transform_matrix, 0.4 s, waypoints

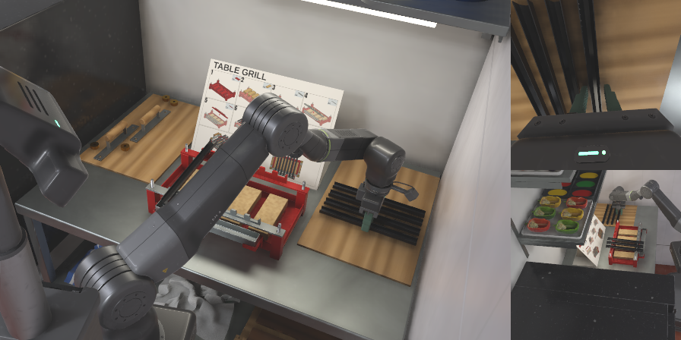R 522 -516 30, 0 0 -100, -96 28 0, 30. Base. Camera -506 -308 982, 78 8 -62, 15 -99 6
matrix: -0.280 -0.960 0.001 0.522 -0.960 0.280 -0.003 -0.516 0.002 -0.001 -1.000 0.030; gripper: 0.030
base: 0.000 0.000 0.000

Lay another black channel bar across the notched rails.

matrix: -0.280 -0.960 0.002 0.522 -0.960 0.280 -0.005 -0.517 0.004 -0.004 -1.000 0.024
